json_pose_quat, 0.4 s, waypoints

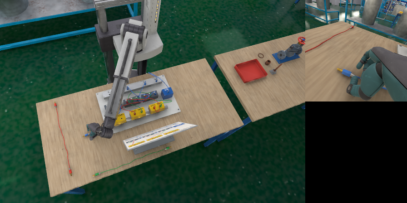R 525 -505 821, 6 -44 -89, -99 -16 1, 7, tips 18 29 104, 18 66 105, 6 36 87, -8 32 78, -18 32 71. Base. Camera 1042 -350 2276, -37 23 -90, 36 93 9
{"arm": {"position": [0.525, -0.505, 0.821], "rotation": [0.153, 0.743, -0.628, 0.171], "gripper": 0.007, "thumb": [0.018, 0.029, 0.104], "index": [0.018, 0.066, 0.105], "middle": [0.006, 0.036, 0.087], "ring": [-0.008, 0.032, 0.078], "little": [-0.018, 0.032, 0.071]}, "base": [0.000, 0.000, 0.000]}

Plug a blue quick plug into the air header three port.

{"arm": {"position": [0.526, -0.514, 0.797], "rotation": [0.145, 0.742, -0.630, 0.175], "gripper": 0.003, "thumb": [0.018, 0.033, 0.103], "index": [0.019, 0.062, 0.104], "middle": [0.006, 0.035, 0.085], "ring": [-0.008, 0.030, 0.076], "little": [-0.018, 0.032, 0.070]}}
